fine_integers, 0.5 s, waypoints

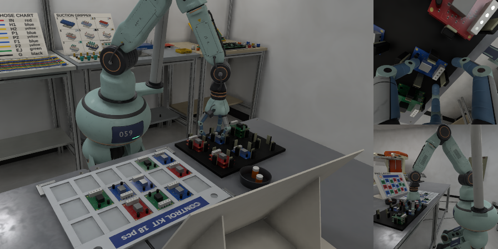R 307 248 18, 1 1 -100, -100 -5 -1, 74, tips 0 -45 146, 39 22 147, -39 22 147. Base. Camera 1119 -484 528, -74 54 -40, 57 82 5
30711,24844,1827,-22703,21564,-25,7366,0,-4468,14646,3904,2228,14694,-3886,2244,14666,0,0,0

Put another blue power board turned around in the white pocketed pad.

30711,24857,1831,-22701,21563,-23,6102,0,-4286,14658,3091,1803,14699,-3137,1859,14671,-2,16,-1
